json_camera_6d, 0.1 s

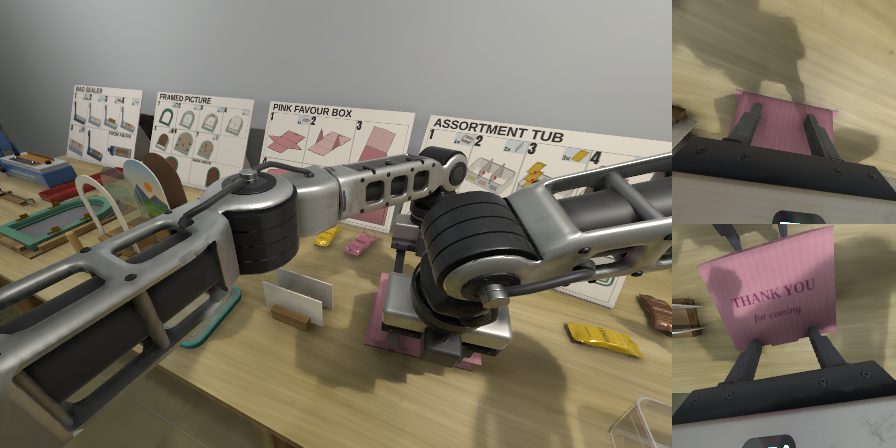R 113 153 350, 8 66 75, 96 15 -23, 66. L 148 108 500, -4 92 40, 96 15 -23, 60. Base. Camera 403, 0 -84 -54
{"right": {"position": [0.113, 0.153, 0.350], "rotation": [0.258, -0.738, 0.624, 0.963, 0.145, -0.227], "gripper": 0.066}, "left": {"position": [0.148, 0.108, 0.500], "rotation": [0.270, -0.375, 0.887, 0.962, 0.147, -0.231], "gripper": 0.060}, "base": [0.000, 0.000, 0.000]}

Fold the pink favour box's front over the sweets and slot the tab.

{"right": {"position": [0.116, 0.166, 0.372], "rotation": [0.256, -0.746, 0.615, 0.963, 0.143, -0.228], "gripper": 0.066}, "left": {"position": [0.148, 0.108, 0.501], "rotation": [0.271, -0.374, 0.887, 0.962, 0.147, -0.231], "gripper": 0.060}, "base": [0.000, 0.000, 0.000]}
